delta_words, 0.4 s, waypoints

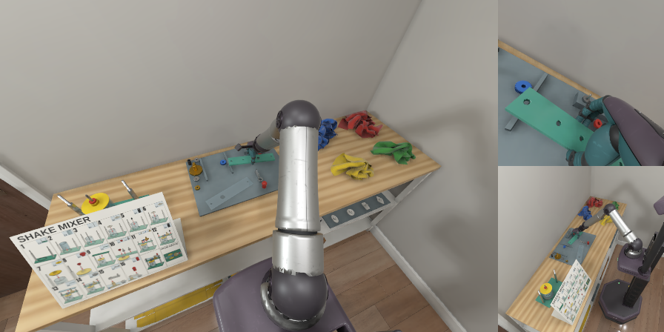R 13 763 718, -5 100 -1, -20 -1 98, 43, tips 15 16 124, 23 74 125, 6 74 125, -10 43 56, -22 42 51. Base. Camera 834, 0 75 66, 100 0 0

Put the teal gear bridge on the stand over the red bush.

R right 62 up 3 near 33 tipnear 1 cw 30 tipright 1 close 15t502518497i499491499m500491498r500500500l501499500 B500500500
